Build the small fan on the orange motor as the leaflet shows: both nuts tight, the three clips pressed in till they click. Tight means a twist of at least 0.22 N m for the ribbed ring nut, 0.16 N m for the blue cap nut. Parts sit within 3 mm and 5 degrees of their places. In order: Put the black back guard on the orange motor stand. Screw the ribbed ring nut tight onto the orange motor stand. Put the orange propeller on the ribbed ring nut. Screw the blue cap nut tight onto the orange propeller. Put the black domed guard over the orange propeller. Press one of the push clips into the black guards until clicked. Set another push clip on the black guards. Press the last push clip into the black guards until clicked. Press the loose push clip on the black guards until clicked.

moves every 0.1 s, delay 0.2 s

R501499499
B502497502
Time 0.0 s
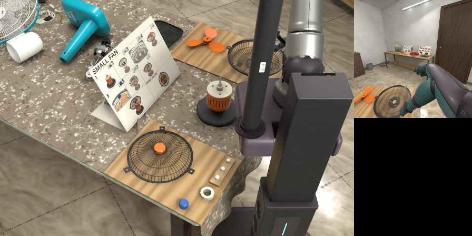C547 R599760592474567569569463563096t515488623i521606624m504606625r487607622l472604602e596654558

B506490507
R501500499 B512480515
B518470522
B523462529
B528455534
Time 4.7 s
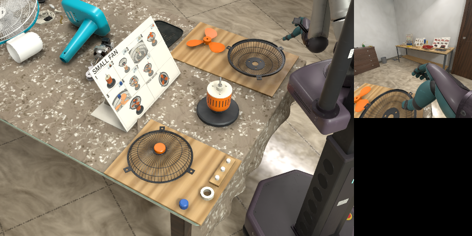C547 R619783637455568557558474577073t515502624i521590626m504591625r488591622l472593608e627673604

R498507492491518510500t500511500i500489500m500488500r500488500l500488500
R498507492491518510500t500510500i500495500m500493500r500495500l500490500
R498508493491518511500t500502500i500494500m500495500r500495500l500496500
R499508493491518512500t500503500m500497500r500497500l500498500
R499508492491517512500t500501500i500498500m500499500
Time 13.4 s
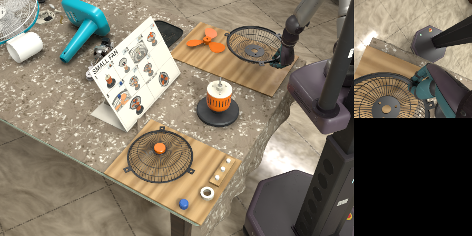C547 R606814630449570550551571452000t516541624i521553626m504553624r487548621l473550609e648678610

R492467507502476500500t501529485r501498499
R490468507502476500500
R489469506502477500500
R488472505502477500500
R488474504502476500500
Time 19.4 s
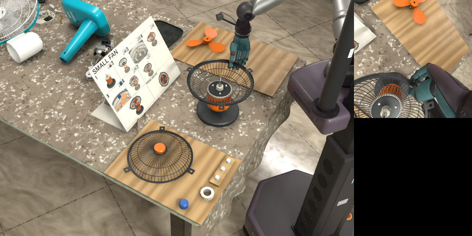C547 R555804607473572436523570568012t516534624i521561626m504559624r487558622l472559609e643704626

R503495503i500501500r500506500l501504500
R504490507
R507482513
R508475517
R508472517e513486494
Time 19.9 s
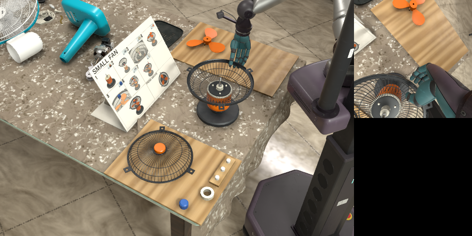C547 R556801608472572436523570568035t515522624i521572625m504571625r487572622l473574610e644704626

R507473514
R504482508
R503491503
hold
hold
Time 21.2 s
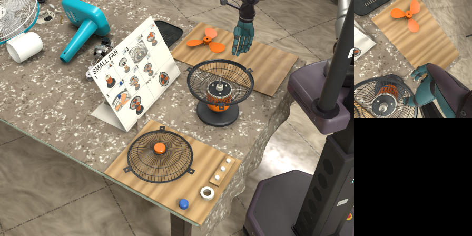C547 R559791615473572436523570568072t515503626i522591627m505588627r489549604l477557603e650698623

Rt500497499r500500495l501500489
Rr500500498l501500498
R500497496502500501500t500511501i500488501m500489500r500500497l500501496
R499492490506499504500t500516501r500501497
R498485482511497507500t500515501i500488500m500489500
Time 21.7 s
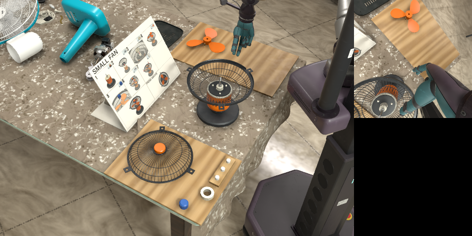C547 R559791615473572436523570568096t515488623i524606624m506606626r490539569l479538563e650698623

R497479475515496510500t499511500i500490500m500489500
R496477470518495511500i500495500m500490500
R495476467519494511500i500495500m500495500
R495477465519493511500t500503500i500499500m500500499
R495477463518492511500t501507500i500497500m500498499r500500498l501500499
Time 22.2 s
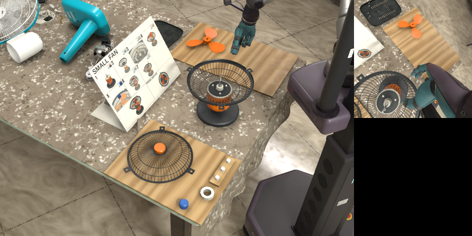C547 R557785607467579448513559580065t515507624i523587626m506588626r490540566l478539560e651687617

R495478462518491511500t500502500i500499500m500498500r500500499l501500500
R494479461518490511500t500498500e486470470
R494480460518489510500r500500501e483476473
R493481459518489509500e481481477
R493482457517488509500e478485479
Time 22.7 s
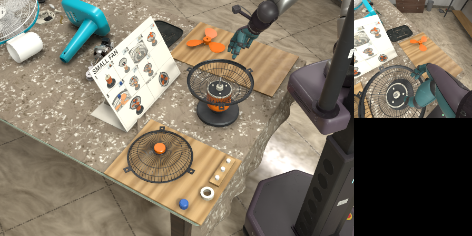C547 R553775592459586468494533594059t515511624i523585625m506585625r490540565l479539559e645669602

R492483455517487508500e474489481
R492484453516486507500
R491486452516484507500
R491489450515483506500
R491491449514482505500
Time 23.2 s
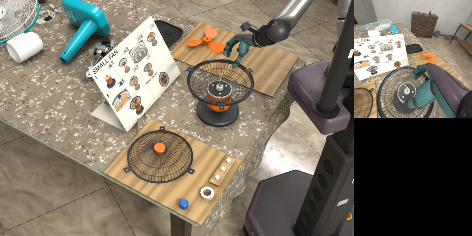C547 R549768573454587483473504596061t515509624i523585625m506585625r490540566l479539560e634662593

R490493447512481504500
R490495446511480504500e463505487
R490498445509479503500e462509488
R490501445509479502500e461511488
R489504445508479502500e459513486
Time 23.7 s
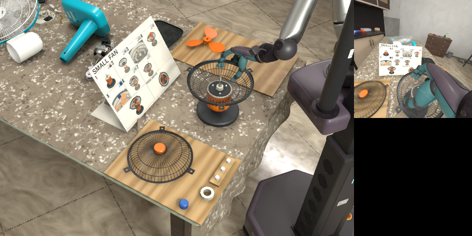C547 R543764550451587488448482583061t515509624i523585625m506584625r490540566l479539560e618662585

R489508445508479501500e457516484
R489514445509479500500e455519482
R489519446509479499500
R490525447510479497500
R490530449510480496500
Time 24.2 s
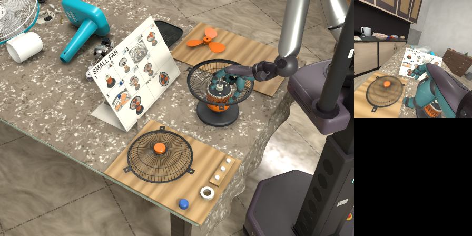C547 R538766528454587485427472562061t515509624i523585625m506584625r490540566l479539560e599668579

R490537450510480495500
R490543453510481493500
R490547456510482492500
R491551460509484490500e466538473
R492554463509485489500e469540473
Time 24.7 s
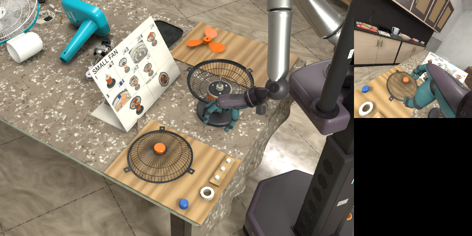C547 R532782503466593486408470527061t515509624i523585625m506585625r490540566l479539560e579680567

R492556465509486489500e472540473
R492556466508486489500
R492556467507486488500
R493551470506487489500
R494543475505489490500
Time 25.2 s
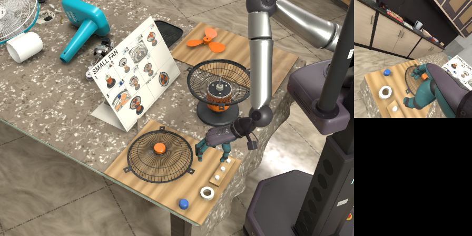C547 R527807486485599494401485501061t515509624i523585625m506585625r490540566l479539560e565698554

R496530482503493493500
R498517489502496496500
R500508495
hold
hold
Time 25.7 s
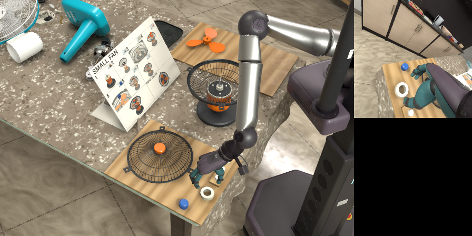C547 R525824476499600500401499486061t515509624i523585625m506585625r490540566l479539560e560710544

hold
hold
hold
R501499501
R501499502
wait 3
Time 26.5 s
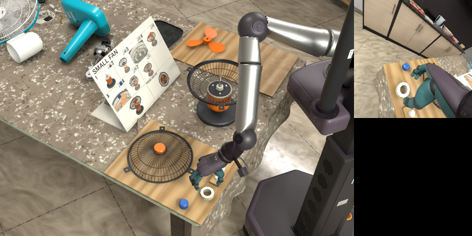C547 R525825475500600500401500485061t515509624i523585625m506585625r490540566l479539560e560710544

R501507500
R500515500e496516500
R500524500
R500527501
R501524501
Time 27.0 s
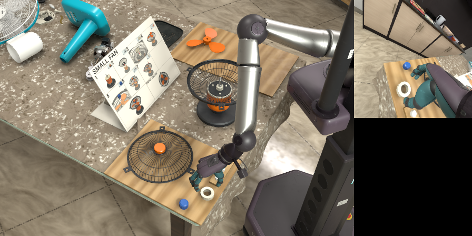C547 R525829475500600500401500485061t515509624i523585625m506585625r490540566l479539560e560712543

R501518501
R501510500
R501505500
hold
hold
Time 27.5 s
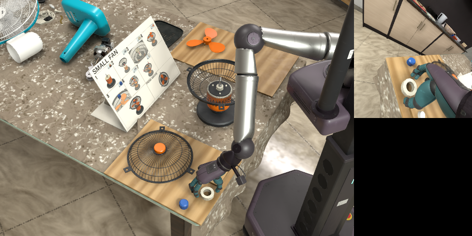C547 R525837476500600500401500485061t515509624i523585625m506585625r490540566l479539560e558720542

hold
R501499500500499500500t500505500i500495500m500495500
hold
Rt500505500i500495500m500495500
Rt500504500i500495500m500495500
Rt500504500i500495500m500495500
Rt500504500i500495500m500495500
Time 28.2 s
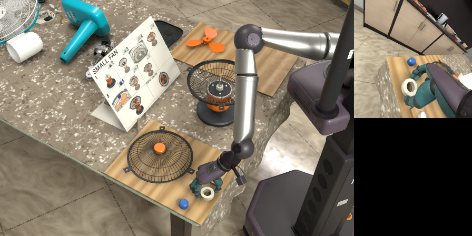C547 R525838475500600500401500484052t515513624i523580625m506580625r490540566l479539560e558721542

Rt500504500i500495500m500495500
Rt500501500i500499500m500499500
R501496501t501509499i500497499m500497499r500500499l500500499
R501491501t501517497i500493499m500494498r500500497l500500497
R501484500t501521496i499490498m500491497
R501479500r500500497l501500497
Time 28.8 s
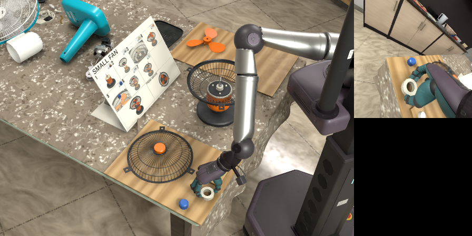C547 R525837476500600500401500484044t515516625i524575626m506575626r490540566l479539560e558720542

R501478500t501521496i499488498m500489497r500500497l501501498
R501481501t502521496l501501498
R501487500r500500497l500500498
R501493500l500500498
Rr500501497l500500498
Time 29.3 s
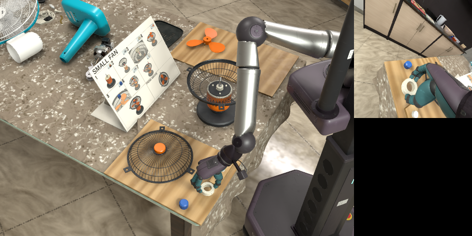C547 R525829476500600500401500484041t515518624i524574625m506574625r490540561l479540555e559714543

hold
Rr500501498l500501498
hold
hold
R502491512500496500500r500501499l500501499
R504482524500491500500
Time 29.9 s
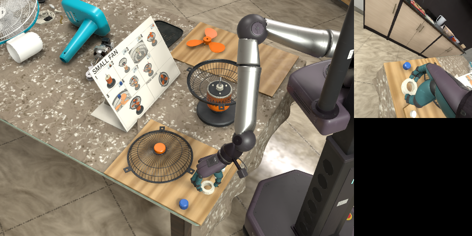C547 R525828476500600500401500484041t515518624i524574625m506573625r490541557l478541552e560712543

R506472539500485500500e512468544
R507466548500481500500i498489498r499502499
R508463552500479499500
R508462554500478499500
R509462553500478499500
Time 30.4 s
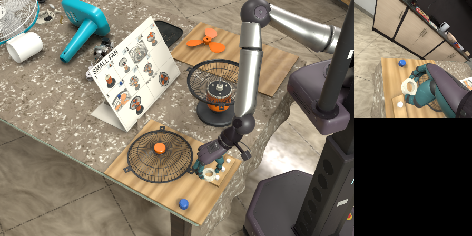C547 R526819487500600500405500469041t515518624i524574625m506573625r490542556l478542551e564702556

R508462554500477499500
R508463554499477499500
R508464555499477499500
R509467556500478499500
R509471558500478499500
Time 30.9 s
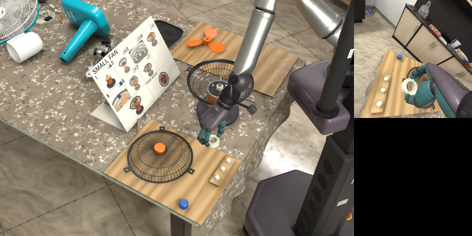C547 R530804509500600501419501441041t515518624i524574625m506573625r490543556l478542551e582681574

R509475559500477499500e531484516
R508478561500477499500e526490517
R508482562500477499500e520496517
R508485563500477500500e515501519
R509489564500477500500
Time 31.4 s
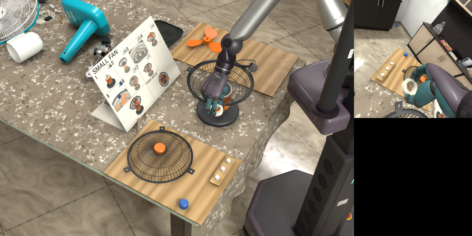C547 R535790537501600500448501415041t515518624i524574625m506573625r490543556l478542551e599670582

R509492564500478499500
R509496565500478499500
R509499563500479499500
R507504550500483500500
R505508533500488500500
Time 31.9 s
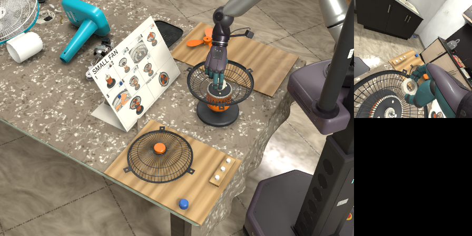C547 R539785566501600501480501402041t515518624i524574625m506573625r490543556l478542551e604673592

R503509516
R502506506
R501503501501499499500
hold
hold
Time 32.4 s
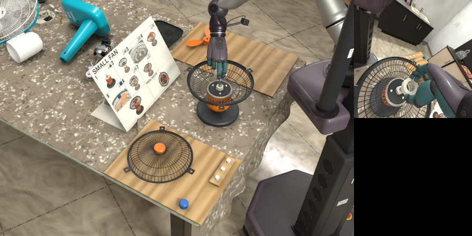C547 R541788580501600500498500400041t515518624i524574625m506573625r490543556l478542551e604679598

hold
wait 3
R502499498
hold
hold
hold
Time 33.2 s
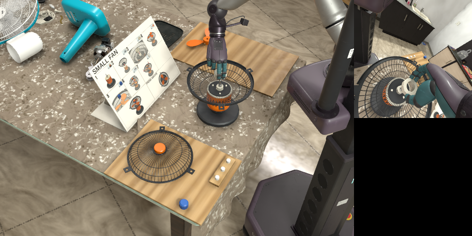C547 R541788580502600501498501400041t515518624i524574625m506573625r490543556l478542551e603679598

R501504499499500501500
R502510499
R502519499499500501500
R502524499
R502528499500500501500e489517507
R502529499e489517506
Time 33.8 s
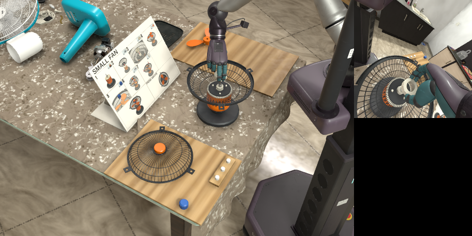C547 R542792580501600500498500400041t515518624i524574625m506573625r490543556l478542551e602681599

R502523499e491514505
R501514500500502501500e495509504
R501506500500508501500
R501501499500517500500
R501500499500535500500
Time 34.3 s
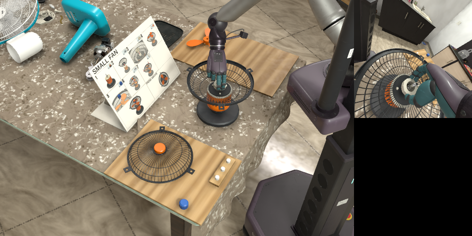C547 R542803580500600500498500400041t515517624i524574625m506573625r490543556l478542551e599687602

R501501499500551500500
R501500499500561500500t502522495m500492498
R501500499500564500500
R501501499500564500500
R503501499500564500500
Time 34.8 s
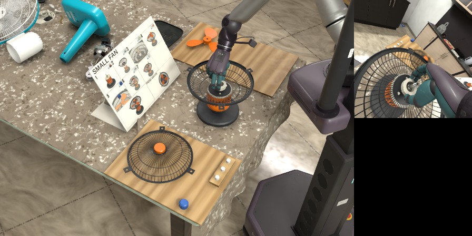C547 R542803580500600500445500417041t516517625i524573625m506572625r490543556l478542551e608682604

R503501499500564500500
R503501499500564500500e516537533
R502500498500565500500
R502500498500565501500
R502500497500565501500e456526495
